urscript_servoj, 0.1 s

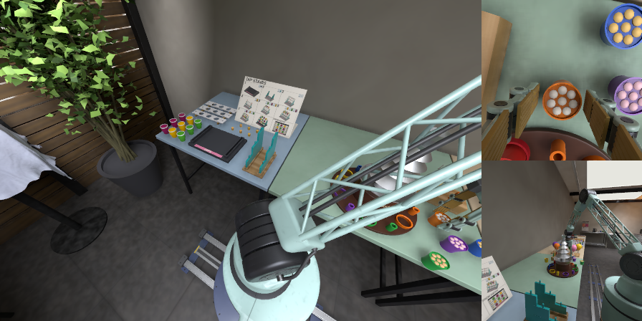R joints 137 41 104 0 36 -140, -536 -517 809, 0 0 -100, -5 100 0, 68. Torso joints 14. Base. Camera 21 142 1443, 35 -59 -73, -86 -51 0
servoj([2.3993, 0.7116, 1.8116, -0.0061, 0.6207, -2.4451])
rq_move(156)
set_torso([0.014])
set_base([0.000, 0.000, 0.0000])

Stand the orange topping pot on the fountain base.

rq_move(185)
